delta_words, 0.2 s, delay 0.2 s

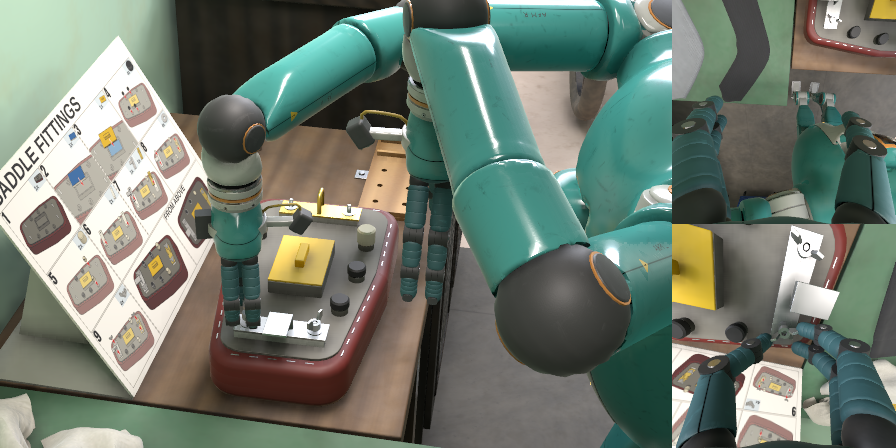R -100 809 1031, 1 100 -1, 11 -1 -99, 23, tips 0 -21 145, 12 22 147, -12 16 145. L 99 622 896, 0 100 0, 18 0 98, 126, tips 0 75 145, 12 -74 147, -12 -74 147. Base. Camera 912, 1 56 83, 100 -1 0

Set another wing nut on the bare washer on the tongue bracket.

R down 3 open 2t500498500i500502500m500502500 L right 0 B500500500
